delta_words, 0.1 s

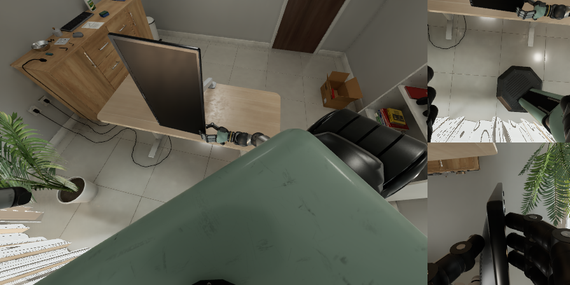R -60 682 435, -96 5 27, -27 0 -96, 22, tips 0 -24 145, 23 15 146, 0 15 146, -23 16 147. L -263 137 31, 10 91 40, 98 -1 -22, 126, tips 0 76 145, 23 -74 147, 0 -74 147, -23 -74 147. Camera 1636, 0 88 47, 100 0 0

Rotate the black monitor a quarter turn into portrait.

R up 1 tipaway 0 open 2t500499500i500501500m500501500r500501500 L right 0
